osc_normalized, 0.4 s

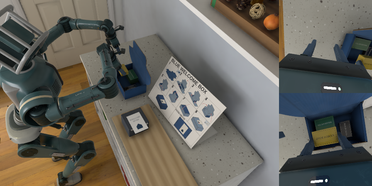R 520 45 120, 46 1 -89, 1 -100 -1, 74. L 563 227 123, 26 0 -97, 0 -100 0, 60. Base. Camera 211 -922 1093, 26 59 -77, 91 -41 0

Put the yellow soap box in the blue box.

[-0.005, 0.026, -0.297, 0.000, 0.000, 0.000, -0.13, 0.000, 0.000, 0.000, 0.000, 0.000, 0.000, -0.09, 0.000, 0.000, 0.000]
